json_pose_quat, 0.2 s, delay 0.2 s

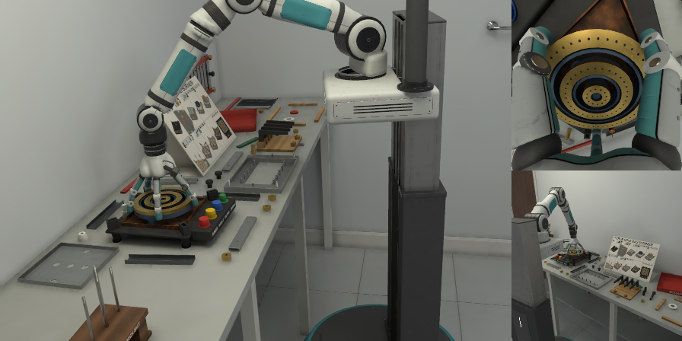R 637 178 77, 0 0 -100, 98 -20 0, 158, tips 0 -97 142, 90 -29 144, 56 77 144, -56 77 144, -91 -30 143. Base. Camera 202 1596 735, 11 -92 -37, -99 -8 -8
{"arm": {"position": [0.637, 0.178, 0.077], "rotation": [0.001, -0.774, -0.633, 0.000], "gripper": 0.158, "thumb": [0.000, -0.097, 0.142], "index": [0.090, -0.029, 0.144], "middle": [0.056, 0.077, 0.144], "ring": [-0.056, 0.077, 0.144], "little": [-0.091, -0.030, 0.143]}, "base": [0.000, 0.000, 0.000]}

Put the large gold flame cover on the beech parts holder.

{"arm": {"gripper": 0.154, "thumb": [0.000, -0.090, 0.145], "index": [0.078, -0.026, 0.149], "middle": [0.049, 0.066, 0.149], "ring": [-0.048, 0.066, 0.149], "little": [-0.079, -0.026, 0.149]}}
